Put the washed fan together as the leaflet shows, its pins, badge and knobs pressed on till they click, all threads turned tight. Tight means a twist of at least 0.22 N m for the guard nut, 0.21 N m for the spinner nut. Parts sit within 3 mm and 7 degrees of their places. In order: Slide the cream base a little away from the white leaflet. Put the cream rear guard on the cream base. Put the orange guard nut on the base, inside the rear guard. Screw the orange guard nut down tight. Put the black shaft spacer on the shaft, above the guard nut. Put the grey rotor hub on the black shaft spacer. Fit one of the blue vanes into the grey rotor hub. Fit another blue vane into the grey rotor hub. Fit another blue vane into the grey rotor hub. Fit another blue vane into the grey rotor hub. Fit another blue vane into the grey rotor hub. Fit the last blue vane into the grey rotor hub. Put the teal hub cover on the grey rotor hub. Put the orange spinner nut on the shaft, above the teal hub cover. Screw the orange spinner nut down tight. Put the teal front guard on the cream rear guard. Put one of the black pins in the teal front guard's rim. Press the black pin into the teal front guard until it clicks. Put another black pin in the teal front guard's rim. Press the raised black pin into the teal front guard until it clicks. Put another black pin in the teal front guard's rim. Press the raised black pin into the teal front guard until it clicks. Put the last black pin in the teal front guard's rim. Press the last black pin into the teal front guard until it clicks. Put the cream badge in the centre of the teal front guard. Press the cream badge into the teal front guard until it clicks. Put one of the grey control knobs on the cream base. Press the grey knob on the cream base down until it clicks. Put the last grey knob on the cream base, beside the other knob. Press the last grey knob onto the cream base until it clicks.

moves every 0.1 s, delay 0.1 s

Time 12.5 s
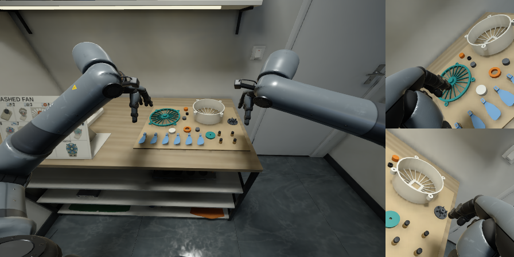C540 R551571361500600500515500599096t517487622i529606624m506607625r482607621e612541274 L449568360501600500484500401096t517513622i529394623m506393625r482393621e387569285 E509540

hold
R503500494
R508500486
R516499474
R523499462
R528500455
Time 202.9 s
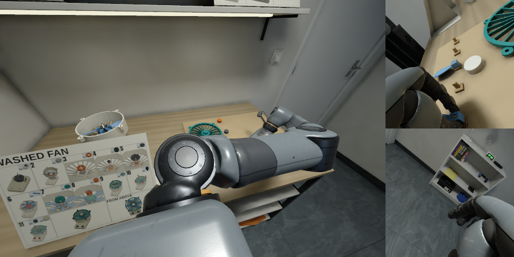C540 R609571188499600500597501525096t517487622i529606623m506607625r482607621e531531108 L574629363494600496583507555001t516468623i524444625m506456570r487459562e566556302 E576540

L499483500
L496473501
L491465503e502480494
L482456507e501476495
L471450510e500474494
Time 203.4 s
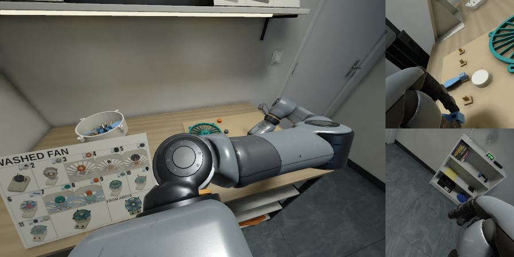C540 R609571188499600500597501525096t517487622i529606623m506607625r482607621e531531109 L570614364494600496583507555001t516468623i524444625m506456570r487459561e567548299 E576540

L462451511500503500500e500477493
L456454511500507500500e500480491
L452458511500511500500t502495499i500505498m500500499r500499499e499481489
L450462511500516501500i500506498m500500498e499483488
L447465511500520501500t502494499r500499499e499486486
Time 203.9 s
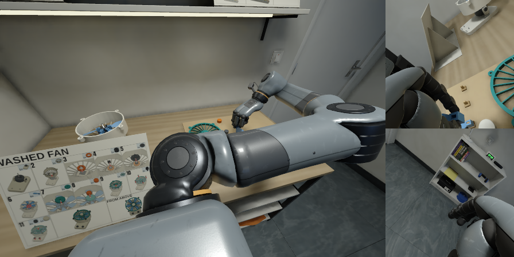C540 R609571188499600500597501525096t517487622i529606623m506607625r482607621e531531109 L546589370495600497591506541001t517468623i524445625m506456569r487459561e567536293 E576540

L446469511500523501500t501493499i499507498m500500498r500500498e499487484
L445472510500526501500m500499498r500500498e498486485
L444474510500527501500e496482488
L442477509501527501500m500500498r500499499e495481491
L441481509501527500500e493479495
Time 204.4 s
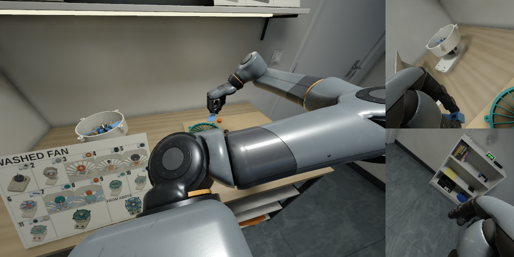C540 R609571188499600500597501525096t517487622i529606623m506607625r482607621e531531109 L516574376494600499600506497001t516468624i524445625m506455566r487458559e565526288 E576540

L440483509501527500500e494483501
L439485508501527501500
L439488508501527501500e488476515
L439490508501527500500e483472523
L437492507502527501500e469457525
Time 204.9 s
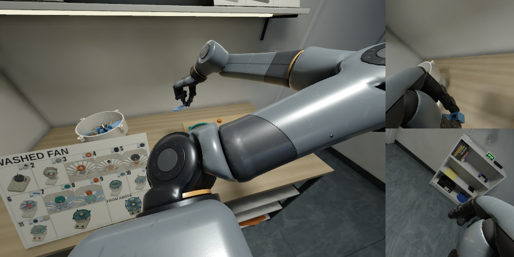C540 R609571188499600500597501525096t517487622i529606623m506607625r482607621e531531109 L484566380495600501586505449001t516468624i524445625m506456565r487458558e558513294 E576540

L437494506502527501500
L437497505501527500500e430434520
L437500504501526500500e418442517
L436503505502527501500e408452514
L438506505502527501500e405467510
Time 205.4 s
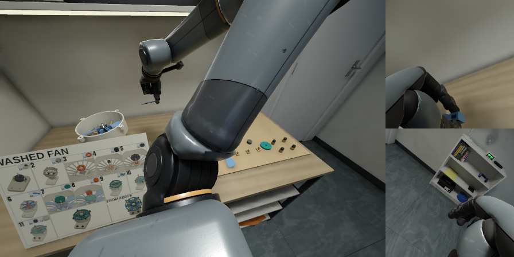C540 R609571188499600500597501525096t517487622i529606623m506607625r482607621e531531109 L451565382497600504552505415001t516468624i524445625m506456565r487458558e520482304 E576540

L438509503501526501500e409482510
L439511501500525500500e432502527
L440513501501525500500e455521549
L441515503502525501500e463537561
L442517503502522502500e464550562
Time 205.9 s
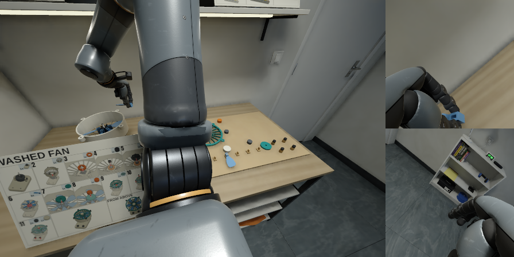C540 R609571188499600500597501525096t517487622i529606623m506607625r482607621e531531109 L418571383499600505508505400001t516468624i524445625m506456565r487458558e486486323 E576540

L443519500501518501500t503493498e465562558
L449519498501513500500e467568548
L459519498501508500500e472568535
L465519499501505501500e476571526
L467521500501504501500e474580517
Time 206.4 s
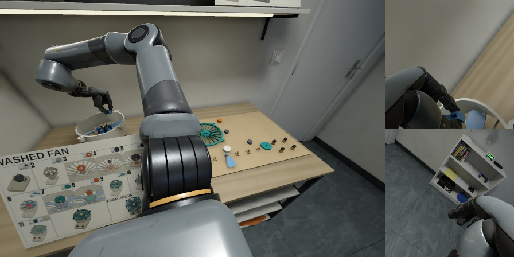C540 R609571188499600500597501525096t517487622i529606623m506607625r482607621e531531108 L393581382499600506485506401001t517468624i524445625m506456565r487458558e469522346 E576540

L463527500
L459532496501500500500
L469530496
L482521497
L493510500
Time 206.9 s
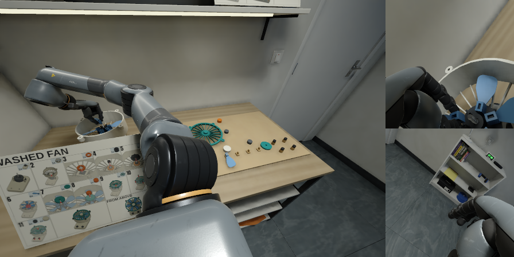C540 R609570188499600500597500525096t517487622i529606623m506607625r482607621e532531109 L378596382500600506481506402001t517468624i524445625m506456565r487458558e455550343 E576540

Lt501494499i500505498
Lt500496499i500504498m500500502r500501501
Lr500501502
Lm500500503
hold
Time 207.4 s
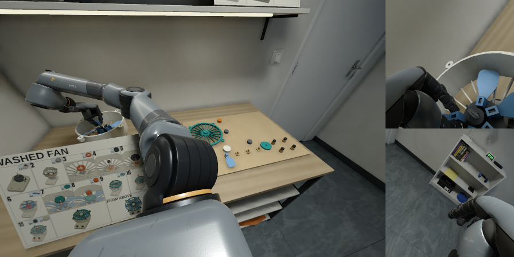C540 R609571188499600500597501525096t517487622i529606623m506607625r482607621e531531109 L377596382499600507482506402001t517468624i524444625m506456567r487459560e454550342 E576540

L502499500500497503500
L504498499501493508500
L504498498501493508500
hold
Li499505498r500500501
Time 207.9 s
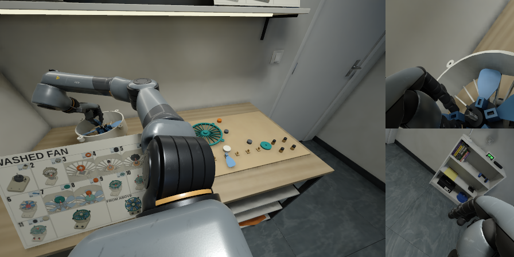C540 R609571188499600500597501525096t517487622i529606623m506607625r482607621e531531108 L377596381490599508490507401001t516468624i524444625m506456568r487459560e461544347 E576540

L499500500500500501500
hold
L501500500
hold
hold
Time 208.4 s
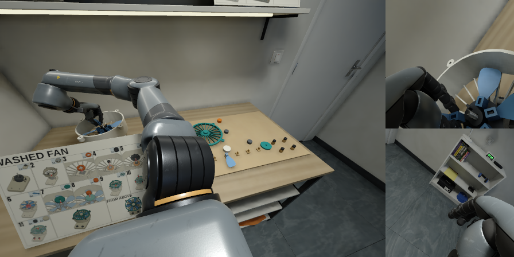C540 R609571188499600500597501525096t517487622i529606623m506607625r482607621e531531108 L378596381489599508490506401001t516468624i524444625m506456568r487459561e461544347 E576540

L499503500498499500500
L500506501496499501500e502493500
L500507501497499502500
L500505501
hold
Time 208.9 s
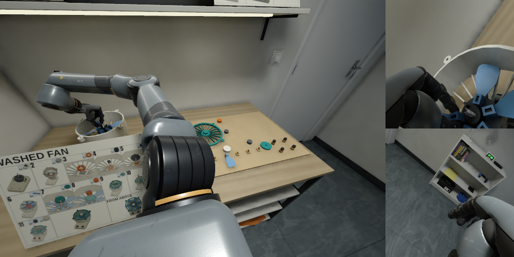C540 R609571188499600500597501525096t517487622i529606623m506607625r482607621e531531108 L377599381488599504491503400001t516468624i524444625m506456568r487459561e462542347 E576540

L500501500
hold
hold
L500502500500501500500
L500505500500503500500
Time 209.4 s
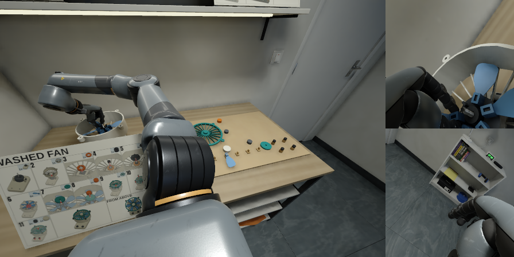C540 R609571188499600500597501525096t517487622i529606623m506607625r482607621e531531108 L377599381487599504491503400001t516468624i524444625m506456568r487459561e462543347 E576540

L500507500500503500500e496501498
L500507500500503500500
hold
L501502500
hold
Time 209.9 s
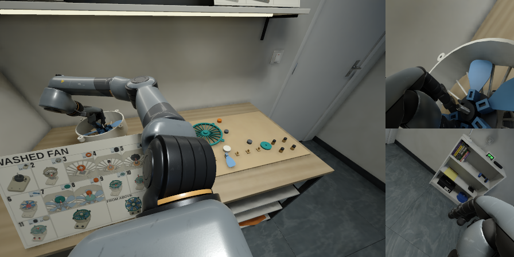C540 R609571188499600500597501525096t517487622i529606623m506607625r482607621e531531109 L378601382488599504486502401001t516468624i524445625m506456568r487459561e461543347 E576540

hold
hold
Lt502497499i500503499
Lt501499500i500501500
Lt500501500i500499500
Lt500502500i500499500
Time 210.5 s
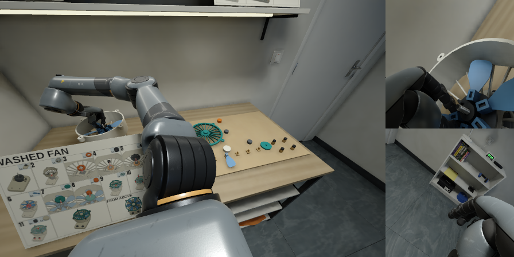C540 R609571188499600500597501525096t517487622i529606623m506607625r482607621e531531109 L378602382488599504486502401002t516468624i524444625m506456568r487459561e461543347 E576540

Lt500502500i500498500
Lt500503500i500497500
Lt501503500
Lt501503500
L500499500
